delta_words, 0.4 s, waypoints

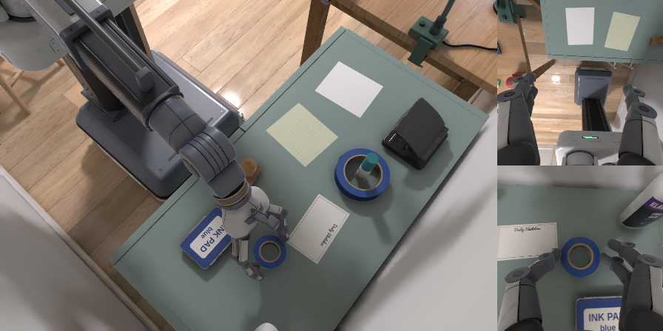R 31 723 137, 41 80 -44, -63 -10 -77, 62, tips 0 -37 146, 12 48 147, -12 37 147. L 141 488 605, 0 100 0, -66 0 -75, 126, tips 0 75 145, 12 -74 147, -12 -74 147. Camera 1585, -1 92 39, 100 1 0

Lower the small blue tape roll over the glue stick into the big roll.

R right 43 up 74 away 37 ccw 7 close 15t500504500i500500500m500493499 L right 0 tipaway 0
